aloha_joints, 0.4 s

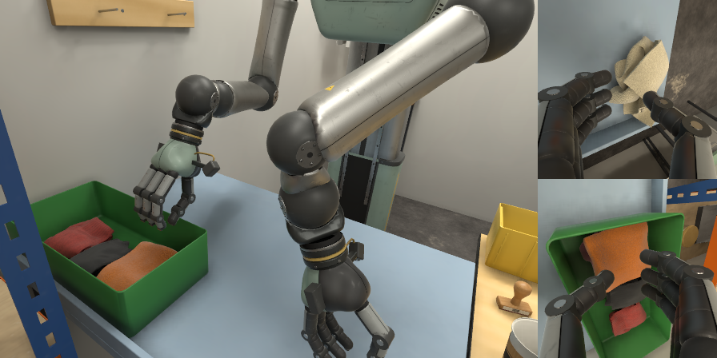R joints 6 5 -14 100 -2 -79 17, 585 -166 161, 44 1 -90, 90 -1 44, 30, tips 0 -25 145, 23 23 147, 0 23 146, -23 23 147. L joints 69 6 -109 44 -76 -22 38, 593 224 93, 5 44 -90, 10 89 44, 35, tips 0 27 145, 23 -26 147, 0 -26 147, -23 -26 147. Torso joints 940. Base. Camera 922 271 506, -76 -47 -44, -55 83 5
[1.197, 0.112, -1.896, 0.767, -1.328, -0.382, 0.660, 0.28, 0.000, 0.027, 0.145, 0.023, -0.026, 0.147, 0.000, -0.026, 0.147, -0.023, -0.026, 0.147, 0.101, 0.092, -0.244, 1.748, -0.036, -1.375, 0.304, 0.24, 0.000, -0.025, 0.145, 0.023, 0.023, 0.147, 0.000, 0.023, 0.146, -0.023, 0.023, 0.147, 0.940, 0.000, 0.000, 0.000]

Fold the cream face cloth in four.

[1.191, 0.098, -1.903, 0.741, -1.324, -0.381, 0.650, 0.28, 0.000, 0.028, 0.145, 0.023, -0.026, 0.147, 0.000, -0.026, 0.147, -0.023, -0.026, 0.147, 0.101, 0.091, -0.243, 1.748, -0.036, -1.375, 0.303, 0.24, 0.000, -0.025, 0.145, 0.023, 0.023, 0.147, 0.000, 0.023, 0.146, -0.023, 0.023, 0.147, 0.940, 0.000, 0.000, 0.000]
